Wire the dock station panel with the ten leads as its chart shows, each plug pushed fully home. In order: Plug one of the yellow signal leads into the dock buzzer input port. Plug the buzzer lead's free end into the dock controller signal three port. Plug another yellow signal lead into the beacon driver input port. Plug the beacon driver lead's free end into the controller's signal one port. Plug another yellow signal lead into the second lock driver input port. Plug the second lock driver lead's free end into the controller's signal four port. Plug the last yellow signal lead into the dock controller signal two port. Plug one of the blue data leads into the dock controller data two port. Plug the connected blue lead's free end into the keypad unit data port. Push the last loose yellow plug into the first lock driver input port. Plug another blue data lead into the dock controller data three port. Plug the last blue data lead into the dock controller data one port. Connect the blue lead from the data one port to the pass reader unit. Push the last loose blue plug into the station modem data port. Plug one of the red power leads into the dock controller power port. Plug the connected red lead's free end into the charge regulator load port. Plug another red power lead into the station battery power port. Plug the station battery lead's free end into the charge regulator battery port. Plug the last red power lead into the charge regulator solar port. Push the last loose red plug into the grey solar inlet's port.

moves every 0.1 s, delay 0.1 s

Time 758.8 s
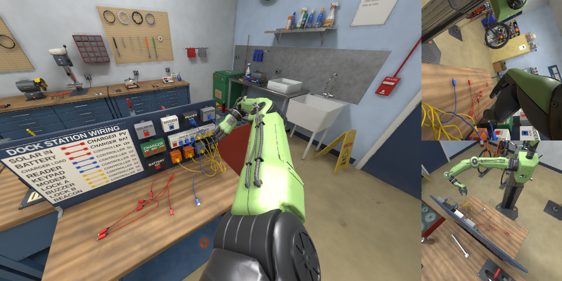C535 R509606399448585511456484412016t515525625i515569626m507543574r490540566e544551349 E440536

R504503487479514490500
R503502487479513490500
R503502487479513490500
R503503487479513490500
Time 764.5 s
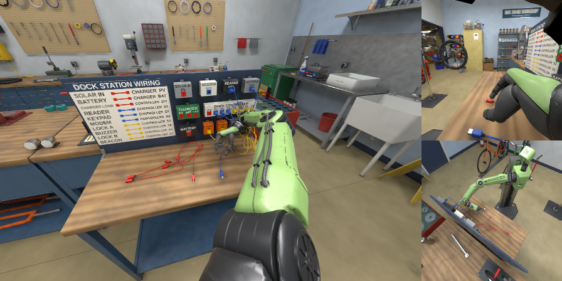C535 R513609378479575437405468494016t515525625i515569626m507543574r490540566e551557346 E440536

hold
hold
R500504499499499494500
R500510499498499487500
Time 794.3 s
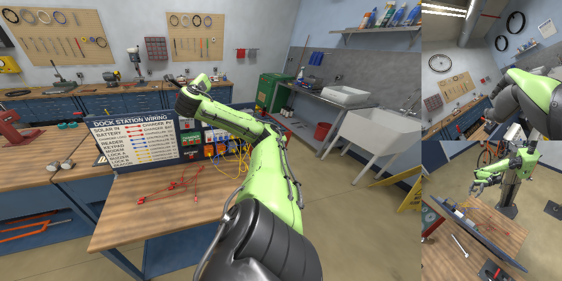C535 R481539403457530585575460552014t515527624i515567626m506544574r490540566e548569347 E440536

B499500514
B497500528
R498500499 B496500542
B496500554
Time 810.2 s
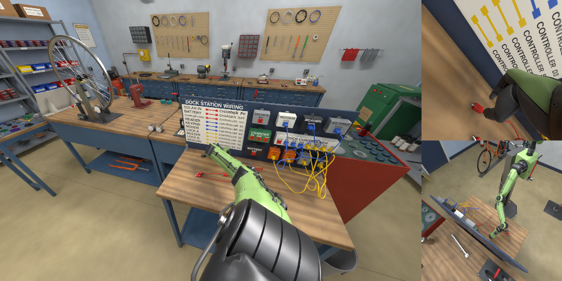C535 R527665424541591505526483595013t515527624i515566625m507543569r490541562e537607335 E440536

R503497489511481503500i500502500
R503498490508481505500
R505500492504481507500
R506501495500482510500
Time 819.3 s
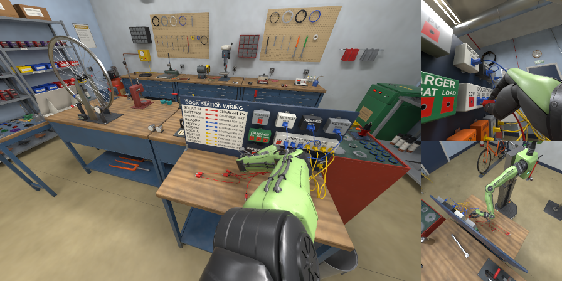C535 R594624405575533557556423469000t517536623i516558625m507545562r490544556e567584333 E440536

R507495511
hold
R500500500t504536480i508463477
Rt503529486i507469483r499500499
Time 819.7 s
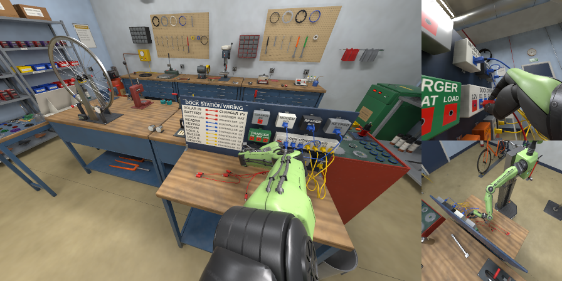C535 R597623409576535555558425467000t517536623i516558625m507545562r490544556e565585334 E440536

Rt502522491i505476489m500501499
Rt501517494i504481492
hold
Rt500519493m500500501
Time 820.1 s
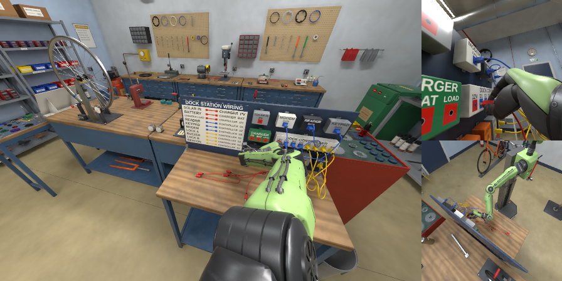C535 R597623409576535555558425467002t518534624i519557625m507546561r489544555e565585334 E440536

hold
hold
Rt505519493i497480491r501500501
hold
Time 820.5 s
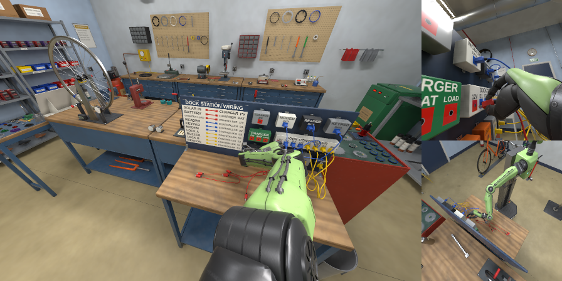C535 R597623409576535555558425467001t514535624i523557625m507546562r489544555e565585334 E440536

Rt507519493i499480491
Ri504482493
hold
Ri499481491
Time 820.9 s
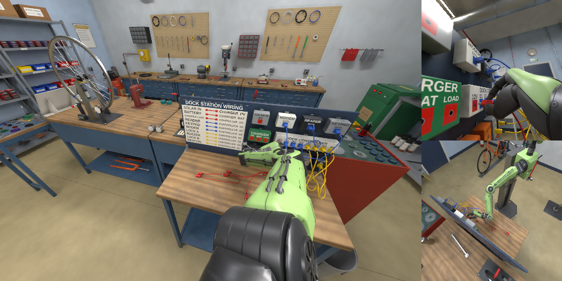C535 R597623409576535555558425467003t519534624i521557625m507546562r490544556e565585334 E440536

hold
hold
Ri502482493
hold
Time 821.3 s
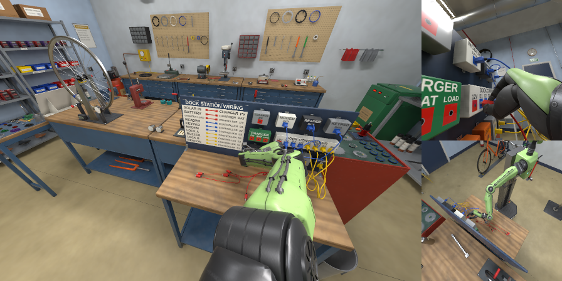C535 R597623409576535555558425467003t520534624i516556625m507546562r490544556e565585334 E440536

hold
hold
Rt499519493
hold
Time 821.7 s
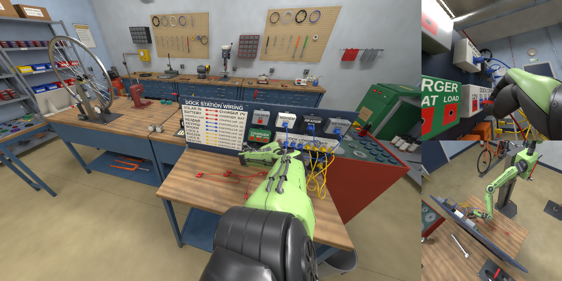C535 R597623409576535555558425467002t520534624i516557625m507546562r490544556e565585334 E440536

hold
R500500500496498497500
R500501500491495494500
R501501501489493492500
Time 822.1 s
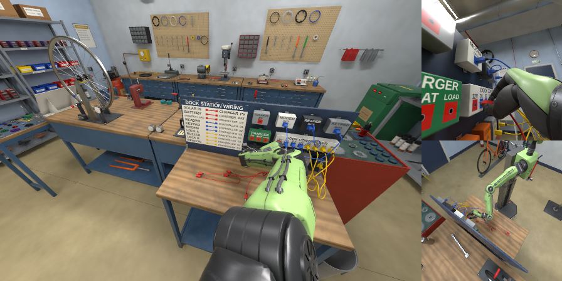C535 R597623409576535555556422472002t520534624i516557625m507546562r490544556e565585333 E440536

R501501501490493492500
R500500502491494493500t498519493i504481492
R501500503492495494500
R501501503494497496500
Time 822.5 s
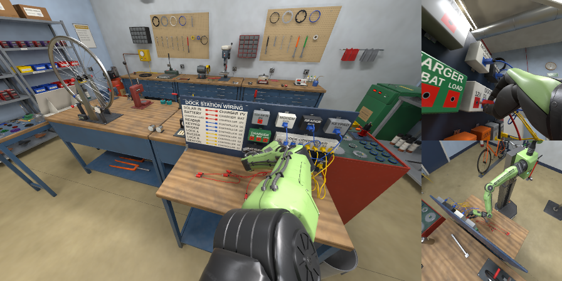C535 R597623409574535557549414490003t519534624i519557626m507546562r490544556e567580334 E440536

R500500502497498498500
Rt503519493i497480491
R500500501
Rt506519493i497480490
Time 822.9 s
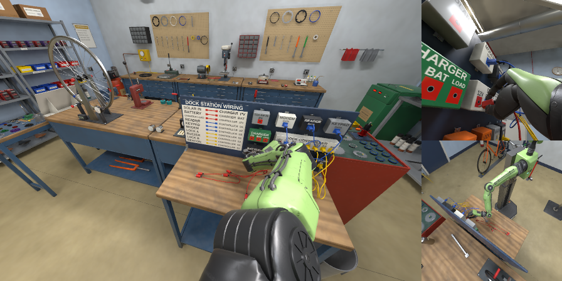C535 R597624410573536558547412495001t515535624i523557626m507546562r490544556e568579334 E440536

hold
Rt507519493i499480491
Ri503483493
Rt501520492
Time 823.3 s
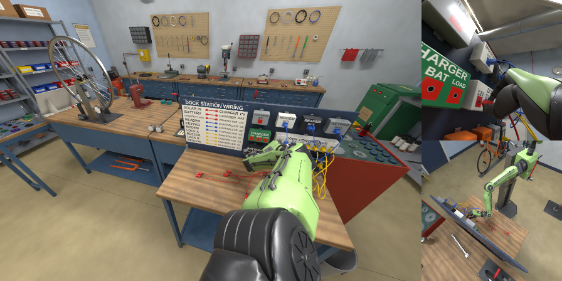C535 R597624410573536558547412495003t521534624i517556625m507546562r490544556e568579334 E440536

hold
hold
Rt498519493
hold
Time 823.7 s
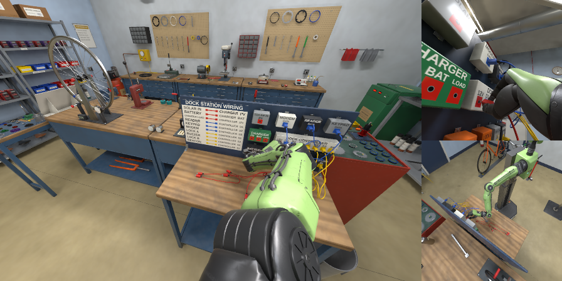C535 R597624410573536558547412495002t521534624i516557625m507546562r490544556e568579334 E440536

hold
Rt498519493i504482492
hold
hold
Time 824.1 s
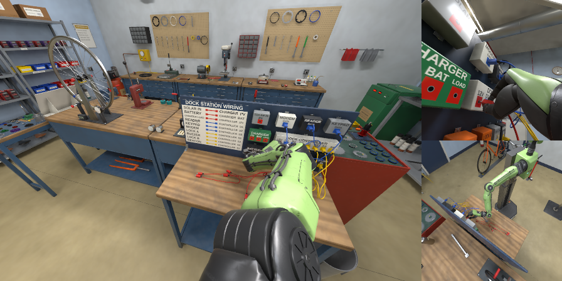C535 R597624410573536558547412495002t520534624i519557625m507546562r490544556e568579334 E440536

Ri499480491
hold
hold
Rt503519493i504482493
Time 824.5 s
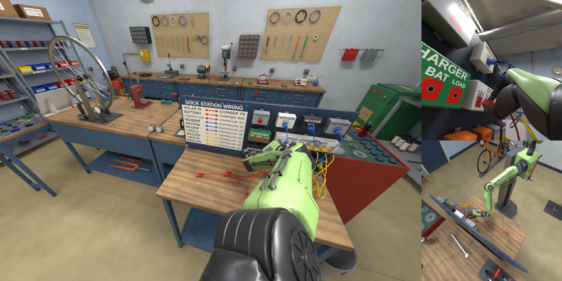C535 R597624410573536558547412495002t517534624i516557625m507546562r490544556e568579334 E440536

hold
hold
Ri499480491
hold
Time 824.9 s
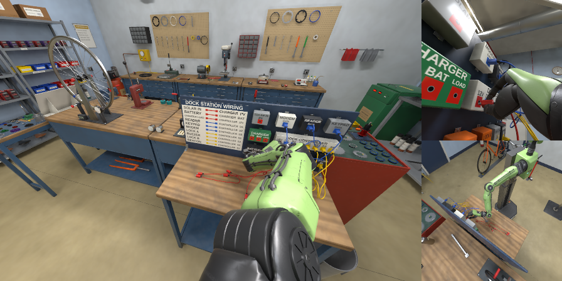C535 R597624410573536558547412495002t518534624i521557625m507546562r490544556e568579334 E440536

hold
Ri504482493
hold
hold
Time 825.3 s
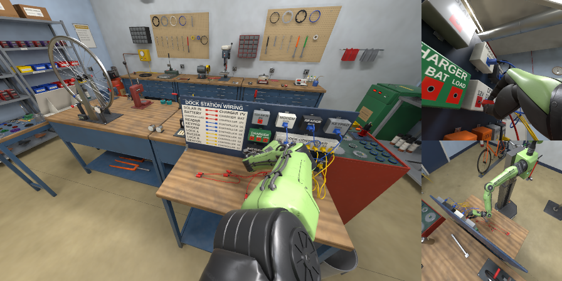C535 R597624410573536558547412495003t519534624i519557625m507546562r490544556e568579334 E440536

Ri500480491
hold
Ri496479490
Rt507520493i491480490
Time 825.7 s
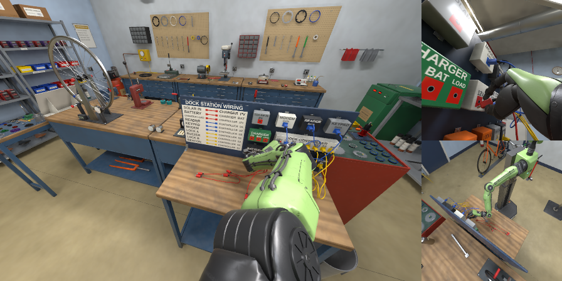C535 R597624410573536558547412495000t515535624i529554625m507546562r490544556e568579334 E440536

hold
Rt509521492i502483493
Rt503522492i503485494
hold
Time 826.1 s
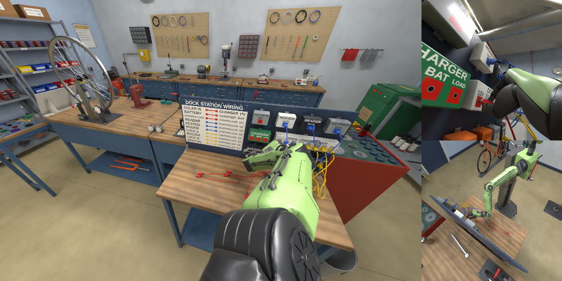C535 R597624410573536558547412495003t522533624i516556625m507546562r490544556e568579334 E440536

Rt498520492i502483492
hold
hold
Rt497518493i502481492
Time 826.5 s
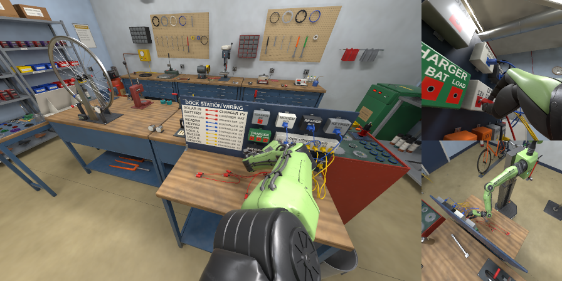C535 R597624410573536558547412495002t523535624i517557625m507546562r490544556e568579334 E440536

hold
hold
hold
R499499500496503498500
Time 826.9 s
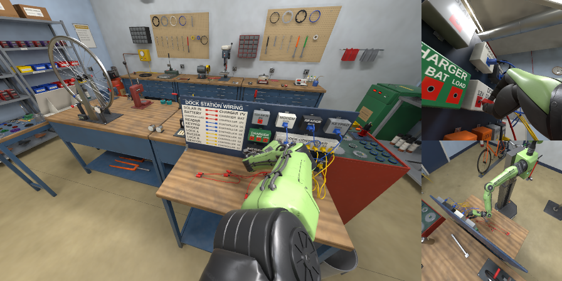C535 R597624410573536558547412495002t521535624i516557625m507546562r490544556e568579334 E440536

R499499501491505496500
R499499502490506496500t497518493
R499499502490506497500
R500499502492505498500
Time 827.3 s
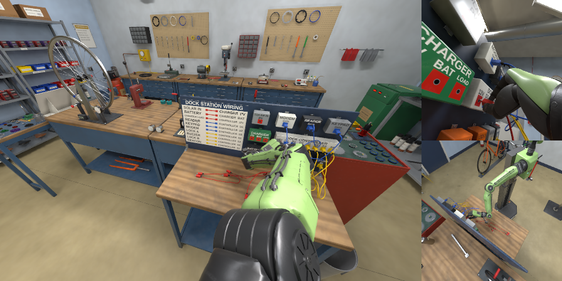C535 R597623411579539548543410503002t521535624i516557625m507546562r490544556e567580334 E440536

R500499502495504499500
R500500501497502499500
hold
hold
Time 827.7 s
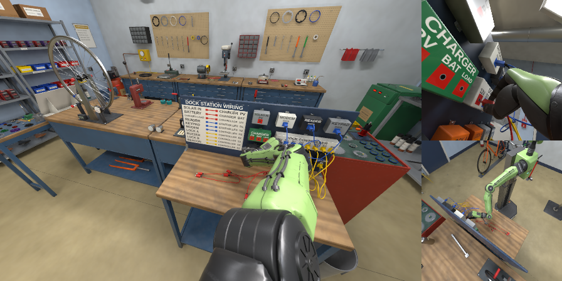C535 R598623411581541541542410508002t519535624i516558625m507546562r490544556e566580335 E440536

hold
Rt498518493
hold
hold
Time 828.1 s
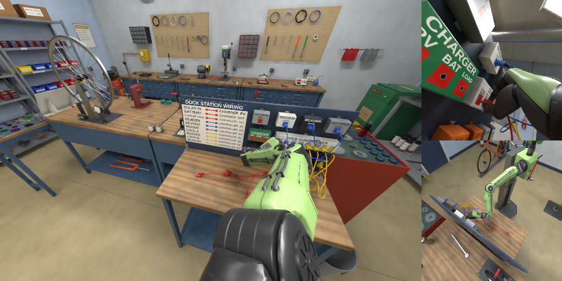C535 R597623411581541541542409507002t519535624i516558625m507546562r490544556e566580335 E440536

hold
hold
hold
hold
hold
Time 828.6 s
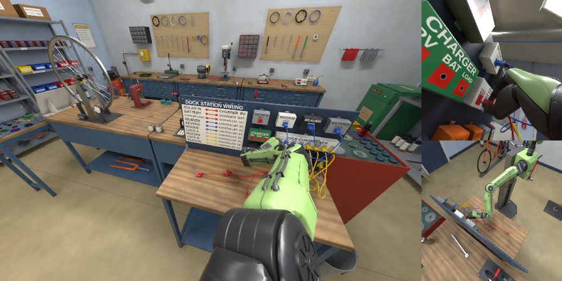C535 R597623411581541541542409507002t518535624i516558625m507546562r490544556e566580335 E440536

hold
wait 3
Rt499518493i504480491
hold
hold
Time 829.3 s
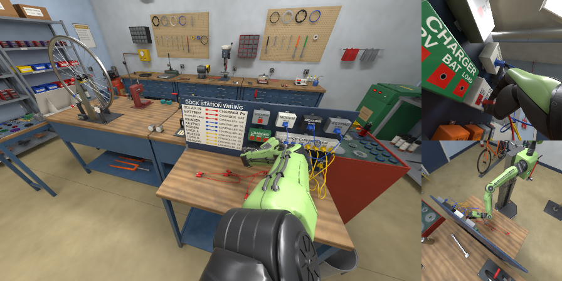C535 R597623411581541541542409507002t518534624i518558625m507546562r490544556e566580335 E440536

hold
Rt505518494
hold
Rt508518493
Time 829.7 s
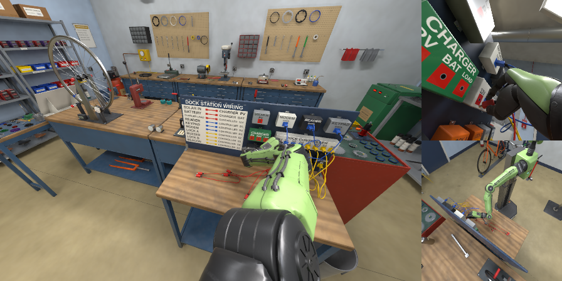C535 R597623411581541541542410507001t512535623i523556625m507546562r490544556e566580335 E440536

hold
Rt508519493i497481491
hold
hold
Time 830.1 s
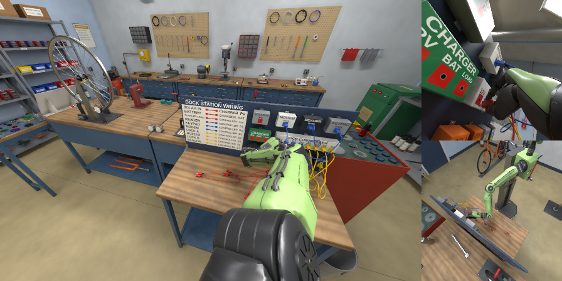C535 R597623411581541541542410507002t515534624i522556625m507546562r490544556e566580335 E440536

Rt506520493i500481492
hold
Rt502520493i503483493
hold
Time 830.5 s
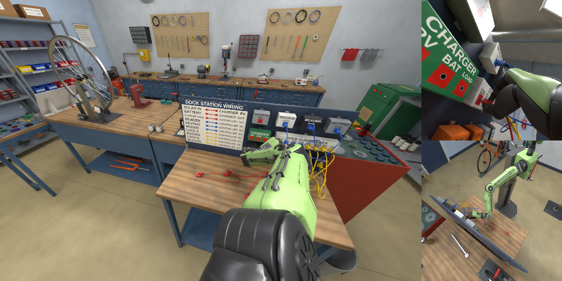C535 R597623411581541541542410507002t521534624i516557625m507546562r490544556e566580335 E440536

Rt498518494i503483493
Rt498516495i503484494
Rt498515495i503485495
Rt498515495i502486495
